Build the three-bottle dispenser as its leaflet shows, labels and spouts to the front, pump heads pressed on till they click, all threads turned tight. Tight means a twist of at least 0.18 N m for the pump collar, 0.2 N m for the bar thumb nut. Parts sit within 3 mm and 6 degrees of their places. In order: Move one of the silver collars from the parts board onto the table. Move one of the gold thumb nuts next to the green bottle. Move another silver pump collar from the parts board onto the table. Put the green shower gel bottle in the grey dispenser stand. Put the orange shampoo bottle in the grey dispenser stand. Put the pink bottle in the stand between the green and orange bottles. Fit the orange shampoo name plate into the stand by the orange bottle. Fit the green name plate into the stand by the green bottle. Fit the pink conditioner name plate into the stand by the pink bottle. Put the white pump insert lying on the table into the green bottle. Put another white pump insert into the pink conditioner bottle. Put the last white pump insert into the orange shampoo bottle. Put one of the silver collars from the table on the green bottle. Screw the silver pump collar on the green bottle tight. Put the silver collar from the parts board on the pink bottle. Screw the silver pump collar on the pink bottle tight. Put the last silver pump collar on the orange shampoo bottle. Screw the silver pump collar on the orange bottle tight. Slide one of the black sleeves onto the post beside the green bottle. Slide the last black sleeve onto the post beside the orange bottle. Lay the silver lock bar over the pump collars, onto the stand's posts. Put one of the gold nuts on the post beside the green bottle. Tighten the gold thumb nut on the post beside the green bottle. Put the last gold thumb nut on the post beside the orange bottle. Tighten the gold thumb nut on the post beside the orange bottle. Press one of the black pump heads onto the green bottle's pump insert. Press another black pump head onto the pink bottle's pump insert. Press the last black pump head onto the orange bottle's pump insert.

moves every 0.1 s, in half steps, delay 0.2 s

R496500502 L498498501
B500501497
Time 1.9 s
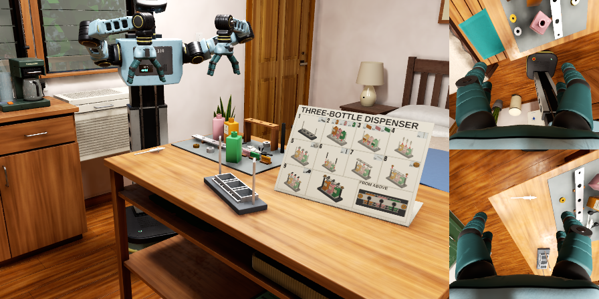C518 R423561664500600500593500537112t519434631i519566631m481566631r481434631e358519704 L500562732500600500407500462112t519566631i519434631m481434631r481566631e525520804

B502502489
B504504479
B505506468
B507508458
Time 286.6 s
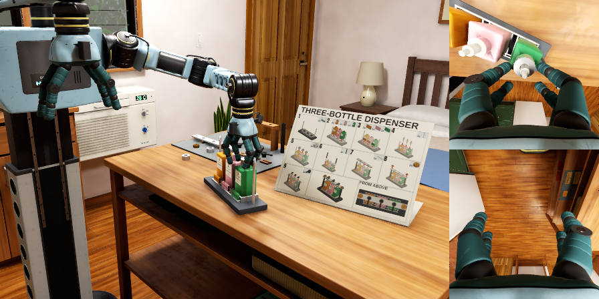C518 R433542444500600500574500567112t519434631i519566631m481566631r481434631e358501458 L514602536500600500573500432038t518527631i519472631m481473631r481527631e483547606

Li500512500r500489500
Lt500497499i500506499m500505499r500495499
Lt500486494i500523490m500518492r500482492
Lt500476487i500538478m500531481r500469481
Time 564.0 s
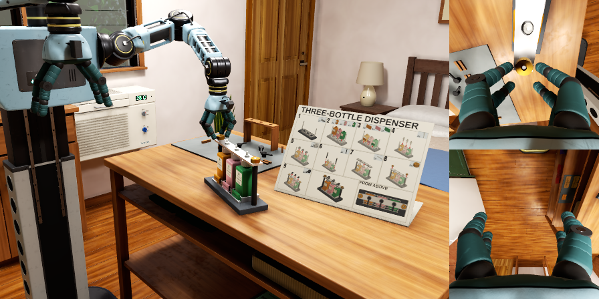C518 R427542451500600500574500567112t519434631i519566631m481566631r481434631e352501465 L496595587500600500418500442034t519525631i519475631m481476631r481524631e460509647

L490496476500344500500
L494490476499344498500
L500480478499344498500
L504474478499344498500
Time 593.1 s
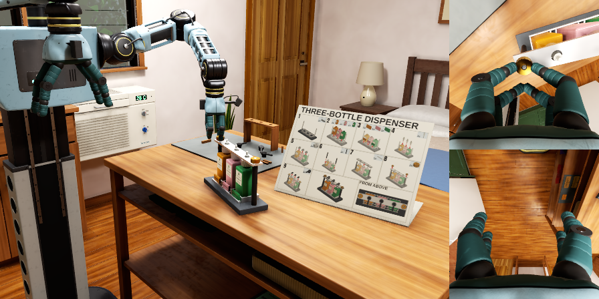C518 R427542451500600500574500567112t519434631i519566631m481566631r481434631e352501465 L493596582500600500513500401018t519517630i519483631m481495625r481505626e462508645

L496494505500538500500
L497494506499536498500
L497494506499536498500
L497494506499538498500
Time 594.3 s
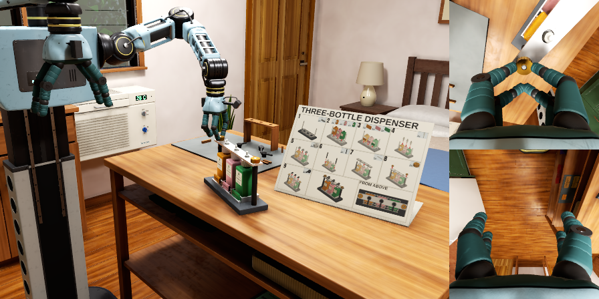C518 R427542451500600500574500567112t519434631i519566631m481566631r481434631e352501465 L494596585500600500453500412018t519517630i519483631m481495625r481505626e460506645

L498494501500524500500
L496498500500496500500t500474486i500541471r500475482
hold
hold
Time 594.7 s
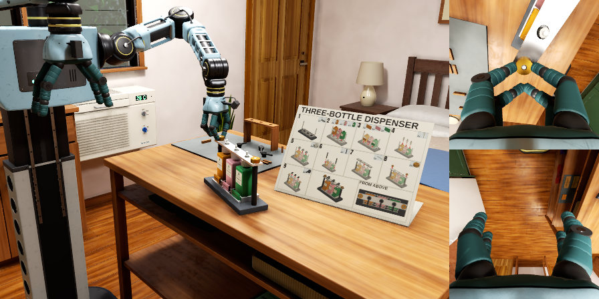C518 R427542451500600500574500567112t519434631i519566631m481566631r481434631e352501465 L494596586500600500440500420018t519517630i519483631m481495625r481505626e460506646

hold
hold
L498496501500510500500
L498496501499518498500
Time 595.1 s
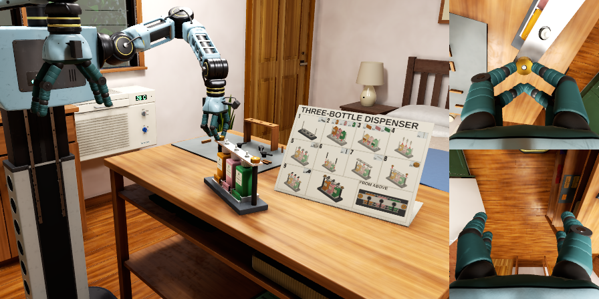C518 R427542451500600500574500567112t519434631i519566631m481566631r481434631e352501465 L494596586500600500445500417018t519517630i519483631m481495625r481505626e460506646

L498496501499526498500
L499496503499526498500
L498496501500520500500
hold
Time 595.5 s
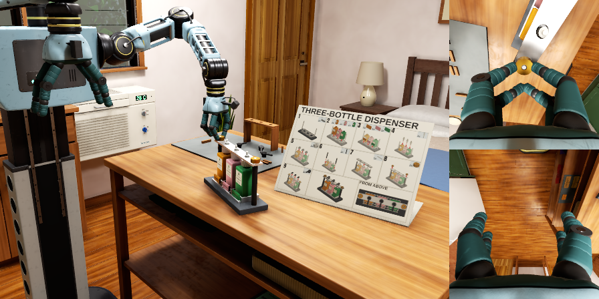C518 R427542451500600500574500567112t519434631i519566631m481566631r481434631e352501465 L494596586500600500437500422018t519517630i519483631m481495625r481505626e460506646

L497496499
hold
hold
L497496499499508498500
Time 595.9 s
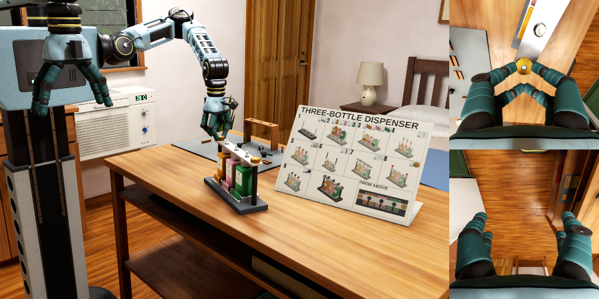C518 R427542451500600500574500567112t519434631i519566631m481566631r481434631e352501465 L494596586500600500433500426018t519517630i519483631m481495625r481505626e460506646

L498496501499514498500t499474487i501541470
L498496501500518500500
L498496501500518500500i501541470
Li501541470
L497496499i501541470
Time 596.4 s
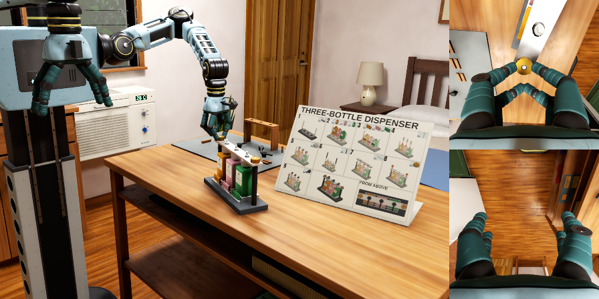C518 R427542451500600500574500567112t519434631i519566631m481566631r481434631e352501465 L495596586501600500429500430018t519517630i519483631m481495625r481505626e460506646

Li501541470
Li502541470
Li502541470
Li502541470
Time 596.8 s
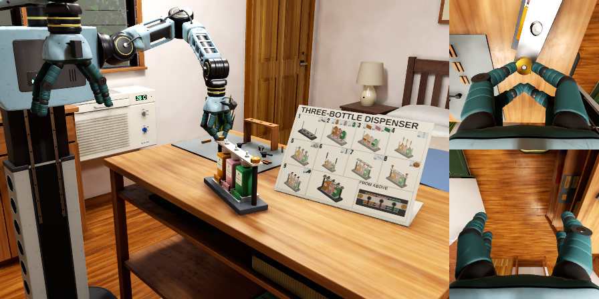C518 R427542451500600500574500567112t519434631i519566631m481566631r481434631e352501465 L495596586500600500426500433018t519517630i519483631m481495625r481505626e460506646

Li502541470
Li502541470
Li502541470
Li502541470
L497496499498504501500i502541470
L497496499498508501500i502541470
L498496501499514498500i502541470
L497496499499512498500i502541470
L497496499i502541470
Li502541470
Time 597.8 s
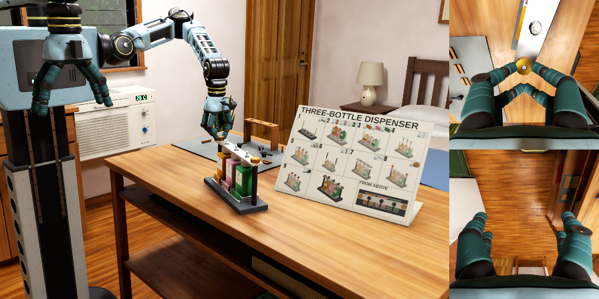C518 R427542451500600500574500567112t519434631i519566631m481566631r481434631e352501465 L495596587500600500423500436018t519517630i519483631m481495625r481505626e460506646

Li502541470
Li502541470
Li503541470
Li503541470
Li503541470
Li503541470
Li503541470
Lt499480491i502533479m500519487r500481487
Lt500493497i501513495m500507496r500493496
Lt500501500i500499500m500499500r500501500
Lt500503500i500497500m500497500r500503500
Lt500505500i500496500m500495500r500504500
Lt499508501i500494500m500487503r500512503
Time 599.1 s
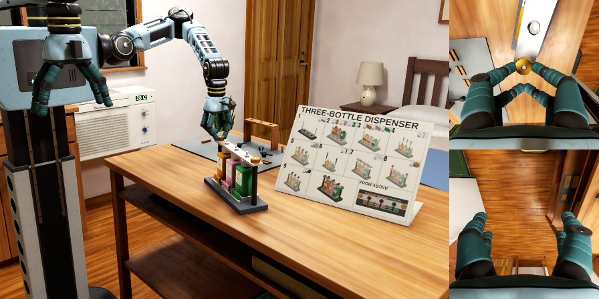C518 R427542451500600500574500567112t519434631i519566631m481566631r481434631e352501465 L495596587500600500422500437021t520518630i519481631m481494626r481506626e460506646

Lt499505501i500494500m500486504r500514504
Li500496500m500487504r500514504
Lm500491503
Lr500506502
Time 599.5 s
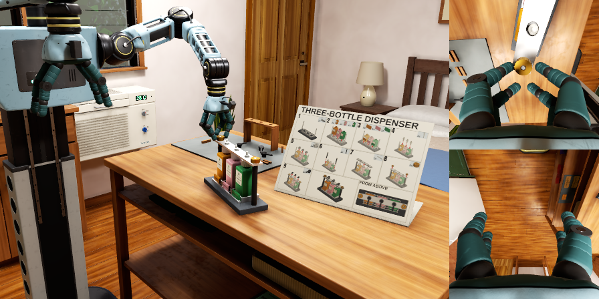C518 R426542451500600500574500567112t519434631i519566631m481566631r481434631e352501465 L495596586501600500422500438034t519525631i519475631m481484628r481516628e460506646

L496496502m500497501
L496480502i500501500
L496464505502502499500m500498500
L495458521506510499500m500499500
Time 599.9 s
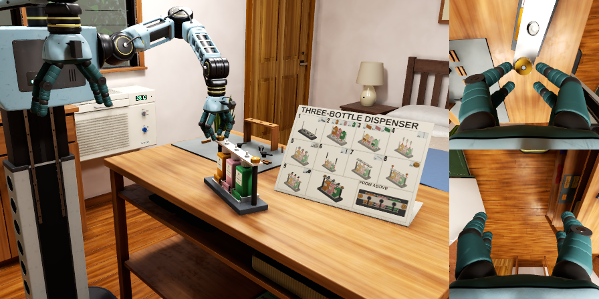C518 R427542451500600500574500567112t519434631i519566631m481566631r481434631e352501465 L495596586501600500422500438036t518526631i519473631m481476631r481525631e460506646

L490462546510520497500
L490474582516534496500
L490486616522544495500
L497498641525548496500
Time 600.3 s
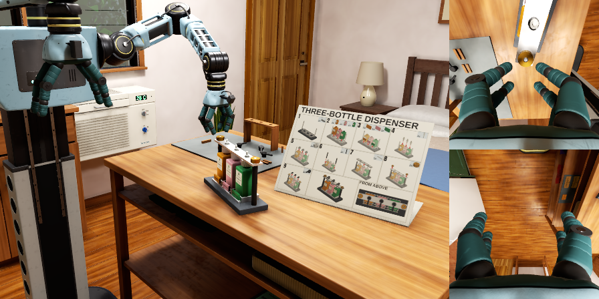C518 R427542451500600500574500567112t519434631i519566631m481566631r481434631e352501465 L495590589501600502419502441035t518525631i519474631m481474631r481525631e457502647

L504508656528548497500
L511520661527546500500
L518528662527544500500t500501500
L526536660525542501500
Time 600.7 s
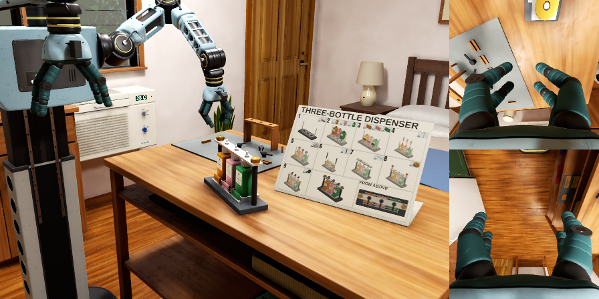C518 R426542451500600500574500567112t519434631i519566631m481566631r481434631e352501465 L495590609506599513407510464035t518525631i519474631m481474631r481525631e448492649

L534542656526540502500
L541550652526540502500
L546556650527540504500
L552564644527540504500
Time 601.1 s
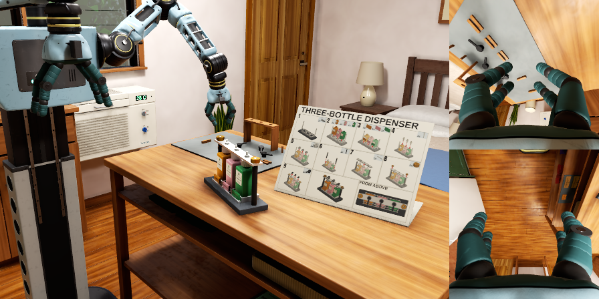C518 R427542451500600500574500567112t519434631i519566631m481566631r481434631e352501465 L499595635510597524402513488036t518526631i519474631m481474631r481525631e444490649

L557570640528542506500
L564576631533544508500
L564580623534546509500
L553568594529538508500
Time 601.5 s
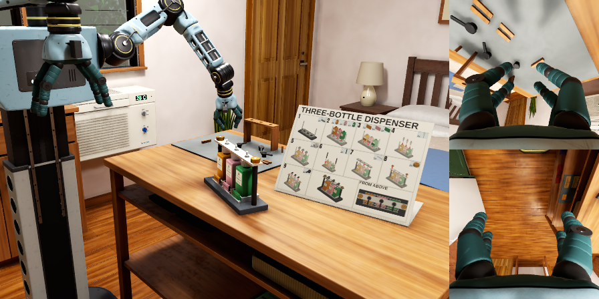C518 R427542451500600500574500567112t519434631i519566631m481566631r481434631e352501465 L507605658513593534401510511036t518526631i519474631m481474631r481525631e450496650

L535552563521528505500
L517530534
hold
hold
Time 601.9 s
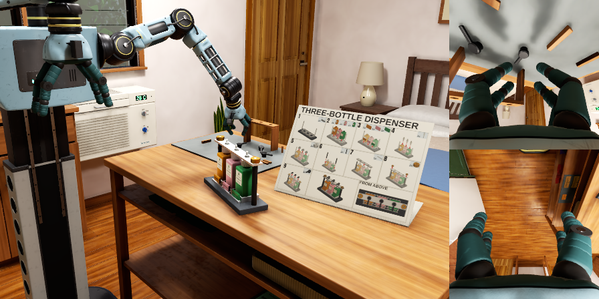C518 R427542451500600500574500567112t519434631i519566631m481566631r481434631e352501465 L517616675517588544405501533036t518526631i519474631m481474631r481525631e458508649

hold
hold
hold
hold
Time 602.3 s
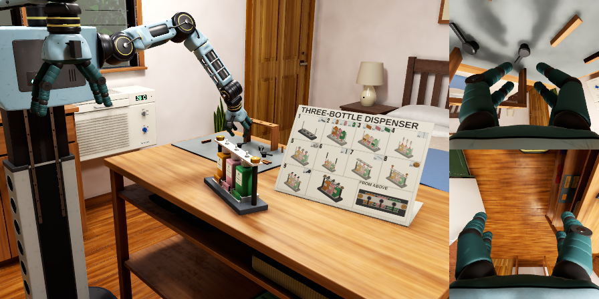C518 R426542451500600500574500567112t519434631i519566631m481566631r481434631e352501465 L518618676518587546407501536036t518526631i519474631m481474631r481525631e459511649

L499500498
L499502498
hold
hold
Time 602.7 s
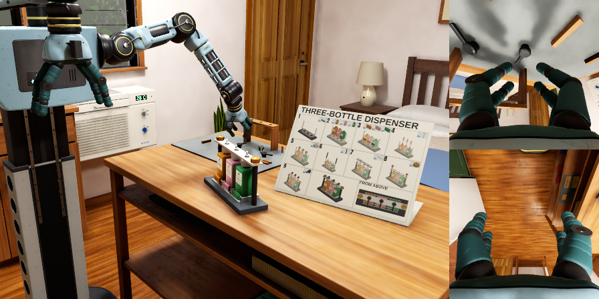C518 R427542451500600500574500567112t519434631i519566631m481566631r481434631e352501465 L518618676518587546407501536036t518526631i519474631m481474631r481525631e459511649

hold
hold
L498512505503500501500
L498528510503502501500
L500546513
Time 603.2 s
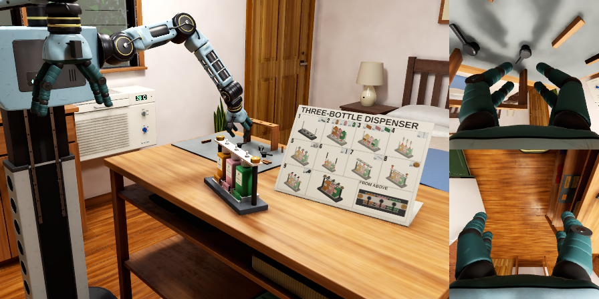C518 R427542451500600500574500567112t519434631i519566631m481566631r481434631e352501465 L518619676518587546407501536036t518526631i519474631m481474631r481525631e459511649

L501552515
L500546513
L498532510
L498516505
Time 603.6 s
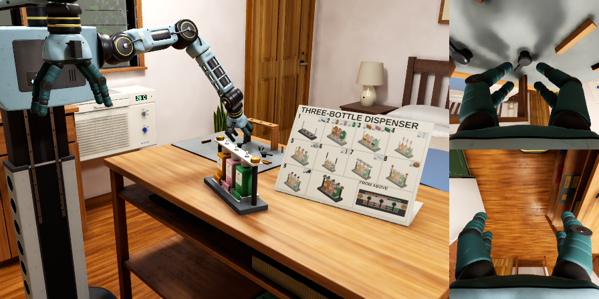C518 R427542451500600500574500567112t519434631i519566631m481566631r481434631e352501465 L519626678518587547407500536036t518526631i519474631m481474631r481525631e461517648

hold
hold
hold
hold
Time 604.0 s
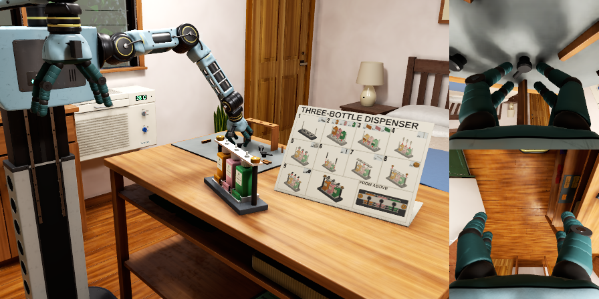C518 R426542451500600500574500567112t519434631i519566631m481566631r481434631e352501465 L519629679518586547407500536036t518526631i519474631m481474631r481525631e462520648

Lt500488500i500512500m500512500r500488500
hold
Lt500491500i500508500m500508500r500495500
Lt500494498i500511496m500510497r500489496
Lt500486494i500524489m500520491r500479490
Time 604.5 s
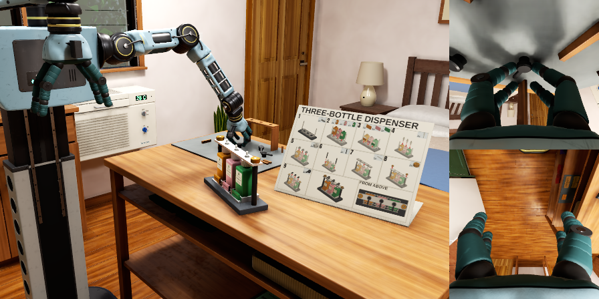C518 R427542451500600500574500567112t519434631i519566631m481566631r481434631e352501465 L519629679518586547407500536021t518518631i519481632m481483631r481517631e462521648

Lt500479489i500534481m500528483r500470482
Li500532482m500522486r500477486
Lt500479490i500534481m500520488r500480488
Lt500481492i500532483m500517490r500482490
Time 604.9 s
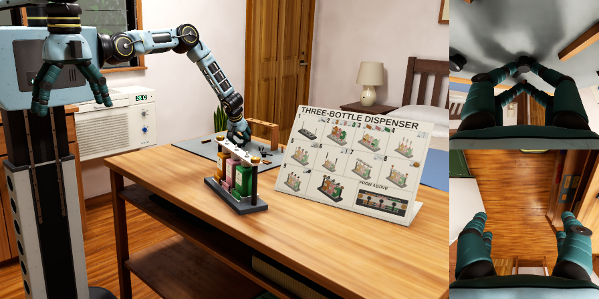C518 R427542451500600500574500567112t519434631i519566631m481566631r481434631e352501465 L519629679518586547407500536017t518516630i519483631m481495627r481505626e462521648

Lt500488496i500524490m500509496r500490496
Lt500491498i500519493m500505499r500495499
Lt500490497m500505498r500495498
Li500518493
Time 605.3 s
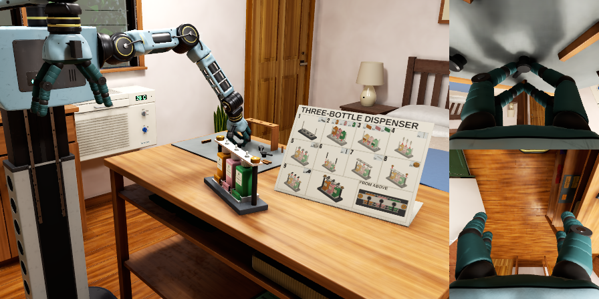C518 R427542451500600500574500567112t519434631i519566631m481566631r481434631e352501465 L519629679518586547407500536017t518516630i519483631m481494627r481505627e462521648

L496476500i500517494m500505498r500495498
L496434500t500490497i500516494r500496498
L496416500m500504498
L497434499m500505498r500495498
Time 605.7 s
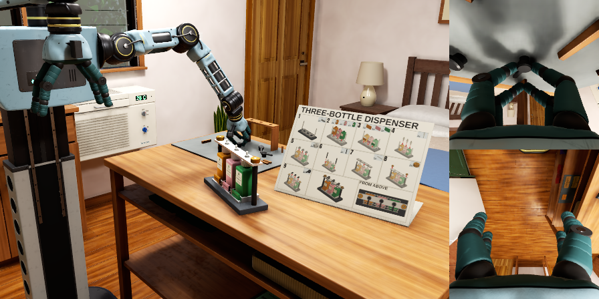C518 R427542451500600500574500567112t519434631i519566631m481566631r481434631e352501465 L519628679518586547407500536018t518517631i519483631m481493628r481506628e462520648

Lt500488495i500519492m500507496r500493496
L498486501t500486495i500521491m500509495r500491495
Lt500491497i500514495m500503499r500498499
Li500515494r500498499
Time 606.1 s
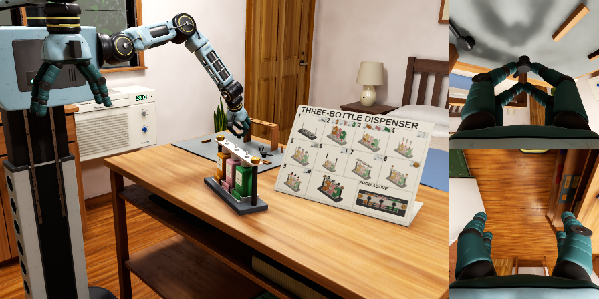C518 R426542451500600500574500567112t519434631i519566631m481566631r481434631e352501465 L519618679518586547407500537018t518517631i519483631m481493628r481505627e460512648

Lr500497499
hold
hold
L496496500
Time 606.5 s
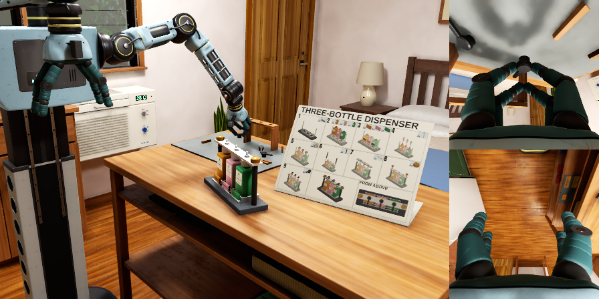C518 R427542451500600500574500567112t519434631i519566631m481566631r481434631e352501465 L519618679518586547407500536018t518517631i519483631m481493628r481506628e459511648

hold
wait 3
B506500500
B518500500
B530500500
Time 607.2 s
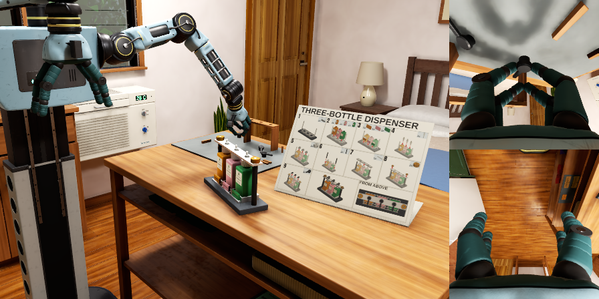C518 R427542451500600500574500567112t519434631i519566631m481566631r481434631e352501465 L519618679518586547407500536018t518517631i519483631m481493628r481506628e459511648

B539500500
B545500500
B548500500
B548500500
